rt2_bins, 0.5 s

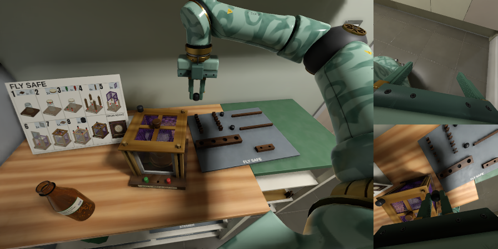R 498 -247 1091, 0 0 -100, -52 -85 0, 20. L -97 336 468, -71 -1 -71, 12 98 -13, 110. Base. Head -27 44. Camera 149 -37 1350, 64 -32 -70, -45 -89 0

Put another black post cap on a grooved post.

0 136 158 116 128 128 133 255 128 128 128 128 128 128 0 128 128 128 128 128
